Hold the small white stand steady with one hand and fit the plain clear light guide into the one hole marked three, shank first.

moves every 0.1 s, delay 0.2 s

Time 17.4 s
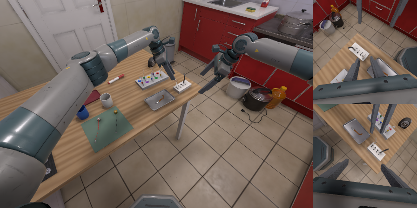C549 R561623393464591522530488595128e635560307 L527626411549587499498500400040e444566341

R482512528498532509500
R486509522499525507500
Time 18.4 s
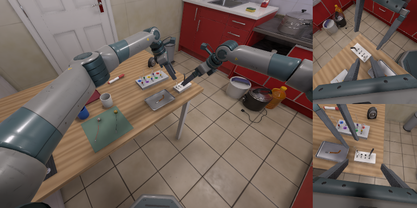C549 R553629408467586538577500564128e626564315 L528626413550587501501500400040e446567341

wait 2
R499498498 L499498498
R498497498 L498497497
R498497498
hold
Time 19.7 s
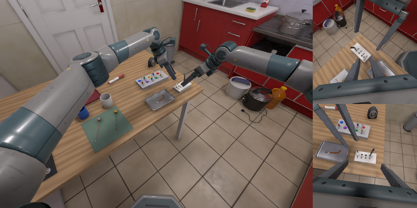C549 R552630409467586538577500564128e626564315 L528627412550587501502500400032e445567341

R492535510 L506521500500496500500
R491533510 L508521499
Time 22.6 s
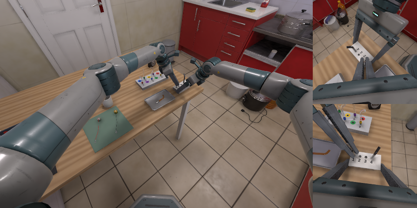C549 R546651416467586538576500564119e615577320 L535642414550587504508500400007e454575339

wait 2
L499496498
L499493498
L499490498
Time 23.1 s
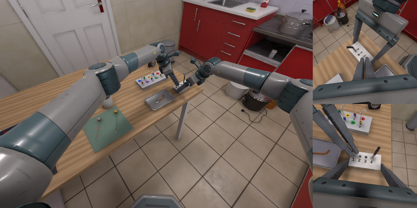C549 R546651416467586538576500564119e615577320 L535642414550587504508500400007e455575339

L499488498
L499486498
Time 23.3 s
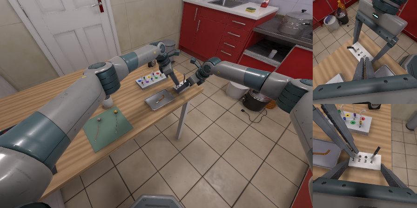C549 R546651416467586538576500564119e615577320 L535641413550587504508500400007e454574340

L499485499
L500487500500497500500
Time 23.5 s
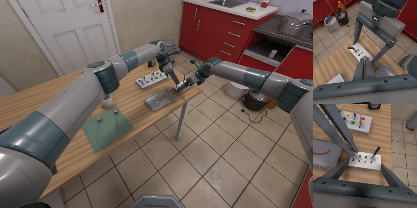C549 R546651416467586538576500564119e615577320 L535640414550587504508500400007e454573340

L503491502500494500500
L507495505500488500500
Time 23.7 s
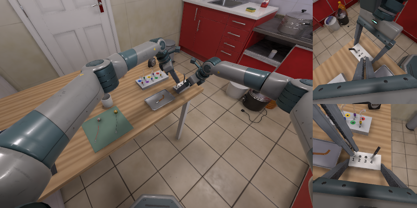C549 R546651416467586538576500564119e615577320 L535637414550587504509500400007e453572340

L511498509500482500500
L514500512501478500500
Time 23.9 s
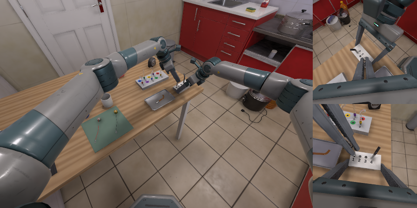C549 R546651416467586538576500564119e615577320 L536636414550587505511500401007e453571340

L515500513501477500500
L513500511501479500500
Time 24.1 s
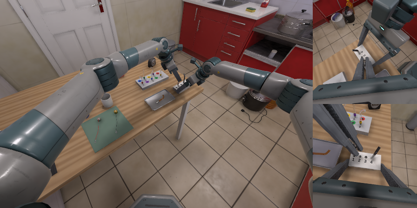C549 R546651416467586538577500564119e615577320 L538635416548587512524499403007e454571340

L511500509500482499500
L506501505500487499500
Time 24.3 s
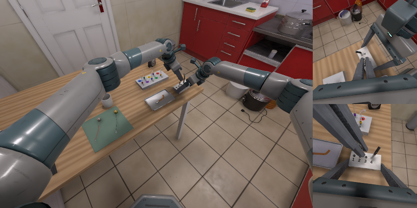C549 R546651416467586538577500564119e615577320 L541636419546587518538500407007e455570340

L503501503
L500501500501497500500
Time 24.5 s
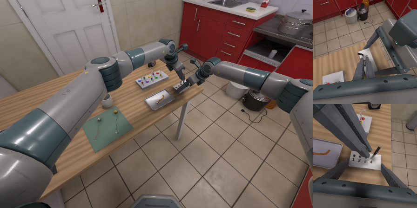C549 R546651416467586538577500564119e615577320 L543636421544587523547500412007e457570340

L499501499
hold
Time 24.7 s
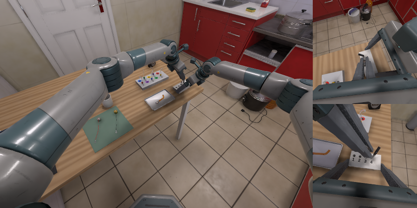C549 R546651416467586538577500564119e615577320 L544636421543587525551499414007e458570340

hold
hold
